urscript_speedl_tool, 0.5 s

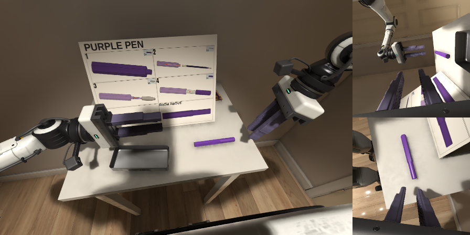R 244 362 245, -29 96 -4, 25 11 96, 26. L -51 293 229, 99 0 14, 0 100 0, 36. Base. Head -8 50. Camera 433, 0 77 64, 100 0 0

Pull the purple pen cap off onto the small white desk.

speedl(in_tool([0.088, -0.023, 0.020, 0.02, -0.22, -0.43]), a=5) # right
rq_move(202) # right
speedl(in_tool([0.000, 0.000, 0.000, 0.00, 0.00, 0.00]), a=5) # left
rq_move(183) # left
set_base([0.000, 0.000, 0.000])
set_head([0.00, 0.00])
